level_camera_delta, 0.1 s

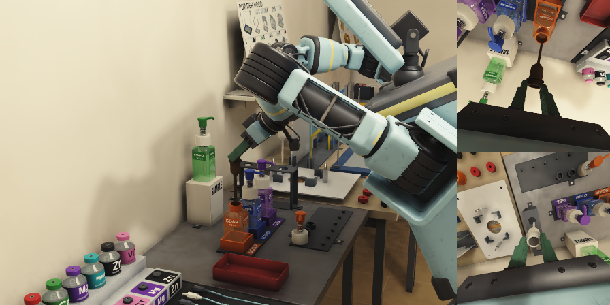R 158 435 1804, 0 100 0, -40 0 -91, 26. L 11 444 1501, -65 70 30, -41 1 -91, 26. Base. Camera 1491, -1 28 96, 100 2 0

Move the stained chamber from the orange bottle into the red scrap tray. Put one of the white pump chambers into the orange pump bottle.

R482467467500500500496 L494485480495500488496 B500500500
